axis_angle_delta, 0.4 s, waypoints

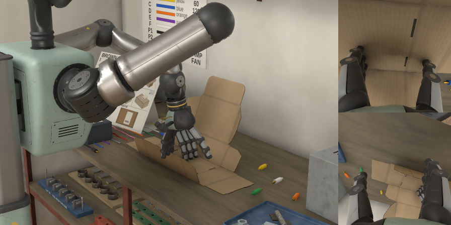R 421 -168 972, 16 -9 -98, -33 93 -14, 126, tips 0 -75 145, 23 74 147, 0 74 147, -23 74 147. L 576 85 867, 4 -1 -100, 0 100 -1, 126, tips 0 76 145, 23 -75 147, 0 -74 147, -23 -74 146. Base. Camera -546 -1417 1591, 56 77 -30, 81 -59 -1

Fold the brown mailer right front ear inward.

right position: -1.6 -4.8 -2.6; rotation: 0.23 -0.10 -0.97 19.6; thumb: 0.0 0.0 0.0; index: 0.0 0.0 0.0; middle: 0.0 -0.1 0.1; ring: 0.0 0.0 0.0
left position: 0.0 0.1 -1.2; rotation: 0.99 -0.16 -0.05 0.9; gripper: 11.8; thumb: 0.0 -0.5 0.2; index: 0.0 1.0 0.4; middle: 0.0 0.0 0.0; ring: 0.0 0.0 0.0
base: 0.0 0.0 0.0
